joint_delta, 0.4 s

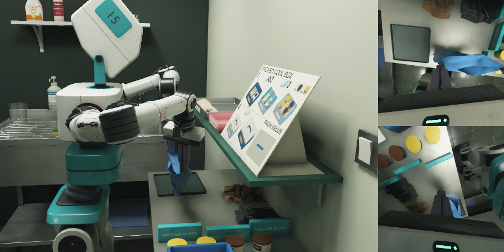R joints 119 65 -107 125 -67 76 -4, 368 -194 238, 4 29 -96, -88 46 10, 2. L joints 108 16 -90 113 -75 89 -64, 334 13 239, 6 2 -100, 32 -95 0, 3. Torso joints 402. Base. Camera 259 -1348 673, 10 97 -24, 99 -10 1

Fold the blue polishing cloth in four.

R556475548477569574394498 L539514558471553558405497 T502 B500500500
